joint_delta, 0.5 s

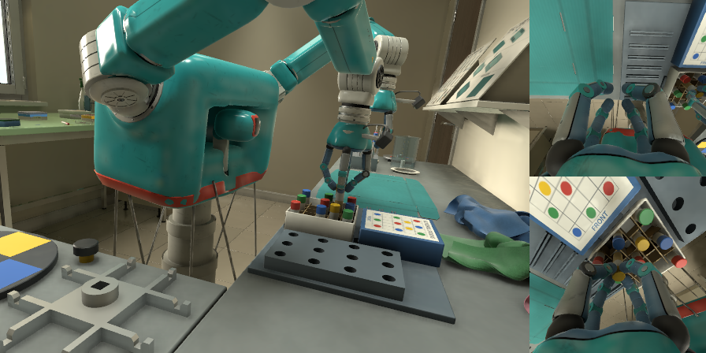R joints 121 31 -100 102 118 -66 -103, 377 -9 101, -3 -1 -100, -99 -13 3, 12, tips 0 -11 122, 12 0 123, 0 15 122, -13 0 123. L joints 135 63 -117 116 -53 68 24, 395 192 177, -2 -1 -100, 81 -59 -1, 21, tips 0 17 123, 17 0 123, 0 -17 123, -17 0 123. Torso joints 339. Base. Camera 508 -655 250, -42 88 -22, 89 44 8

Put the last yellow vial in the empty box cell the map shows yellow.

R486483472506478536511488t500510494i481501489m500482489r519501489 L501500500500501501500501t500500500i500500500m500500500r500500500 B500500500
